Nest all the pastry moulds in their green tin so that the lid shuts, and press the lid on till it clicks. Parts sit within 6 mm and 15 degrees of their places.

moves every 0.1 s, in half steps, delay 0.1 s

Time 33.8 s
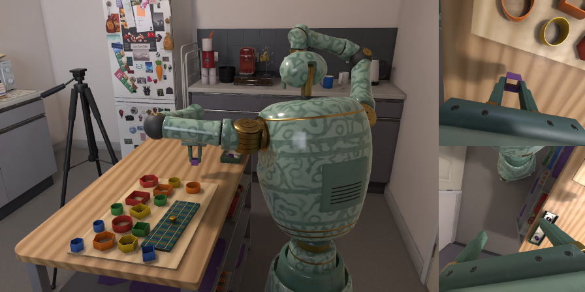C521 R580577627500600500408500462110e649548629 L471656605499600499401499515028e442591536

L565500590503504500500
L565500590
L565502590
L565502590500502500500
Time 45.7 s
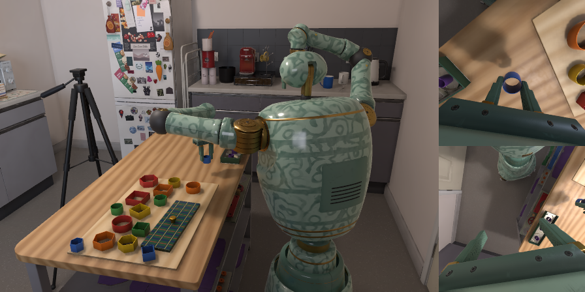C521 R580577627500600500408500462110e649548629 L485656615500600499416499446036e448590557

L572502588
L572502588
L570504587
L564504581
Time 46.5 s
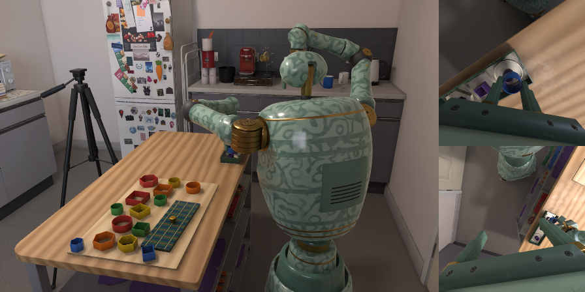C521 R580577627500600500408500462110e649548629 L510659646500600499416499446036e471592586

hold
hold
hold
L497510500
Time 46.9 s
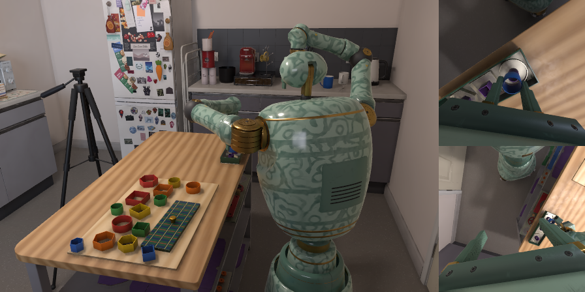C521 R580577627500600500408500462110e649548629 L512659648500600500416500446036e472592587

L494522497
L494528497
L499528499
L500532500
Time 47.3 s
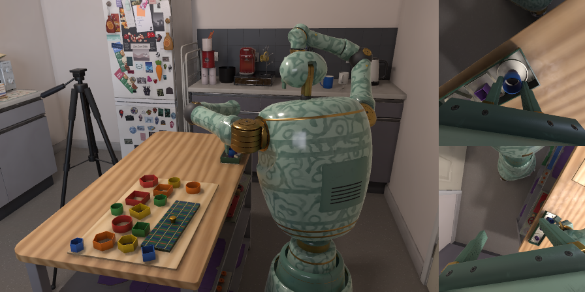C521 R580577627500600500408500462110e649548629 L511664648500600500416500446036e472594587

L501536499
L501528499
L501514499
L500504500
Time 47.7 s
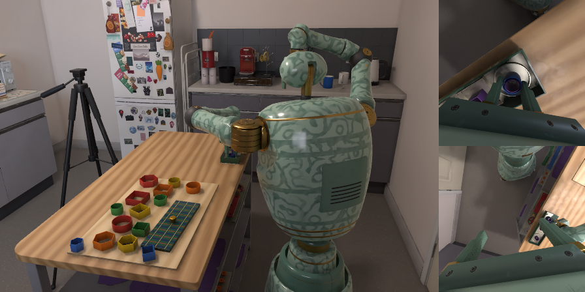C521 R580577627500600500408500462110e649548629 L511670648500600500416500446036e472599587

hold
hold
L500502500500500500510
L500502500500500500506
hold
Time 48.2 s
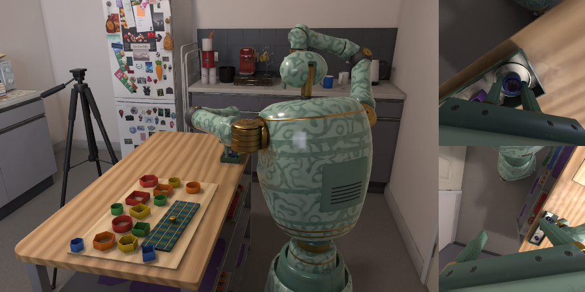C521 R580577627500600500408500462110e649548629 L511670648500600500416500446038e472599587

hold
L501494499
L501470499
L498448496
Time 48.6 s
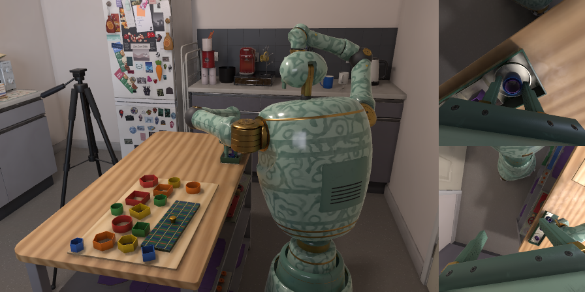C521 R580577627500600500408500462110e649548629 L511670648500600500416500446042e472599587

L482452478
L465468458500500500513
L446480438
L432486423
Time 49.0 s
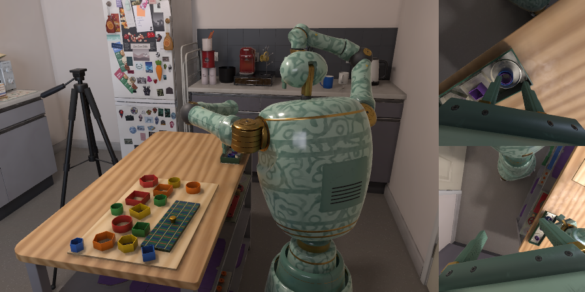C521 R580577627500600499408500462110e649548629 L507661643500600500416500446055e467593583

L427490416
L426494415
L426496415
L426496415
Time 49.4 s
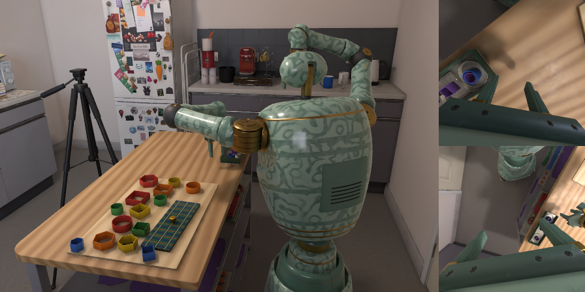C521 R580577627500600499408500462110e649548629 L491659626500600501416500446055e452591565

L426496415
L426498415
L427500416
L427500416
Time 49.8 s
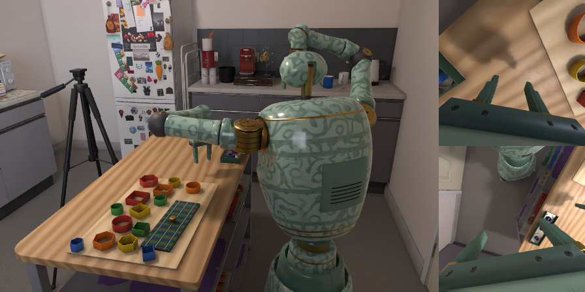C521 R580577627500600499408500462110e649548629 L475658608500600501416500446055e443593542

L426498415
L426498415
L426500415
L426502415
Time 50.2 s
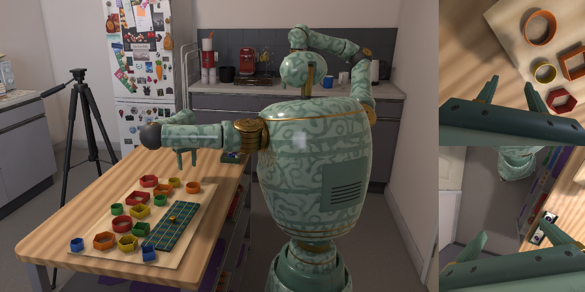C521 R580577627500600499408500462110e649548629 L459658590500600501416500446055e442596519

L424502416
L424502416
L424502416
L424502416e529516432
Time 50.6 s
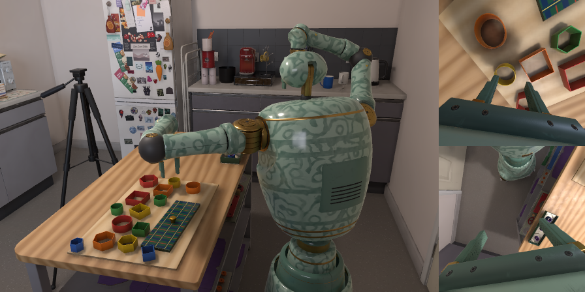C521 R580577627500600499408500462110e649548629 L440658570500600500416500446055e447599495

Re500502500 L426502415e529520440
L424502416e528516447
L424502416e525510458
L426504415e521514465
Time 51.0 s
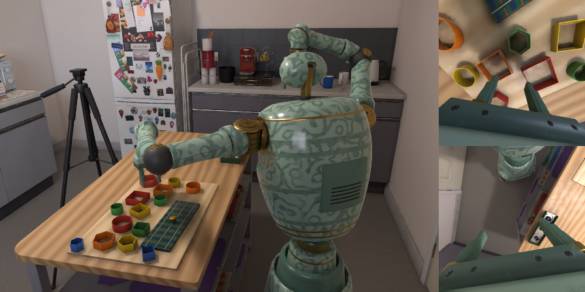C521 R580577627500600500408500462110e649548629 L426658554500600500416500446055e452602485

L424506416e518514473
L426506418e512510481
L434506427e508506488
L444506437e503504494
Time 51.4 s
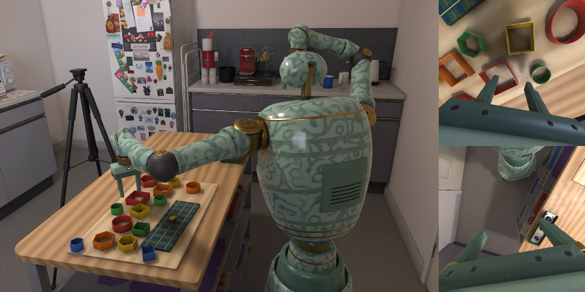C521 R580577627500600500408500462110e649548629 L409659536501600500416501446055e456605480

L459506456e500502497
L476504473e500502500
L488502487e500502500
Le500500500
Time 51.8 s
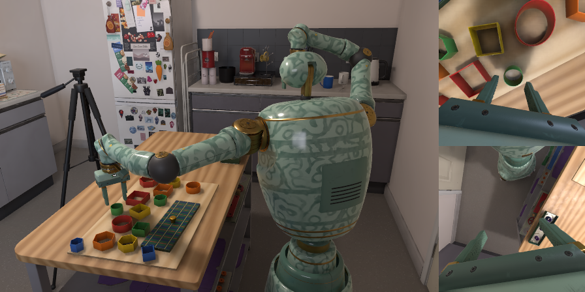C521 R580577627500600500408500462110e649548629 L400661526500600500416500446055e457605479

hold
hold
L503510503
L504522504
